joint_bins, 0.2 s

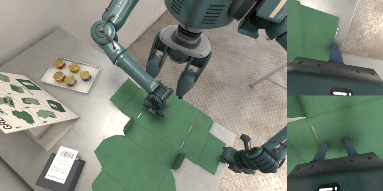R joints 69 8 -101 82 -109 74 -95, 409 28 15, 0 0 -100, 11 99 0, 55. L joints 65 62 -93 81 81 -64 16, 456 414 12, 1 1 -100, 11 99 1, 0. Torso joints 450. Base. Camera 646 51 670, -41 -15 -90, -47 88 6

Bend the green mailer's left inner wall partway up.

128 128 128 128 128 128 128 128 130 129 129 133 126 125 133 0 128 128 128 128
